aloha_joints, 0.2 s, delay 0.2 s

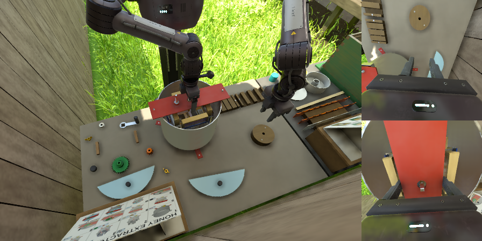R joints 101 5 -114 93 -66 9 78, 434 27 265, 0 0 -100, 99 17 0, 99. L joints 108 33 -128 65 -70 25 41, 604 315 324, 0 0 -100, 99 16 0, 39. Torso joints 813. Base. Camera 957 -88 945, -52 7 -85, 16 99 -1
[1.888, 0.577, -2.241, 1.138, -1.227, 0.441, 0.712, 0.36, 1.756, 0.087, -1.993, 1.627, -1.157, 0.153, 1.367, 0.90, 0.813, 0.000, 0.000, 0.000]

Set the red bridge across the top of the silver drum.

[1.888, 0.578, -2.241, 1.141, -1.226, 0.439, 0.713, 0.36, 1.739, 0.081, -2.002, 1.618, -1.148, 0.140, 1.365, 0.81, 0.813, 0.000, 0.000, 0.000]
